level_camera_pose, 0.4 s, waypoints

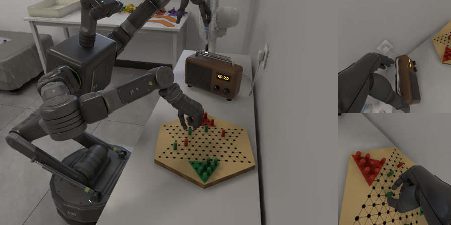R 75 570 732, 0 100 0, 100 0 -9, 8, tips 15 30 124, 16 63 125, 7 43 74, -10 40 66, -21 39 60. L 92 295 1053, 0 100 0, -96 0 29, 96, tips 15 12 123, 21 -106 124, 4 -106 125, -13 -107 122, -28 -104 102. Base. Camera 625, 0 57 82, 100 0 0
R519642433500600500600500491008t500500500i500500500m500500500r500500500l500500500 L523574513500600500404500529096t500500500i500500500m500500500r500500500l500500500 B500500500

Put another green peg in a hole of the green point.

R519645433500600500600500491000t500506500i500493500m499500500
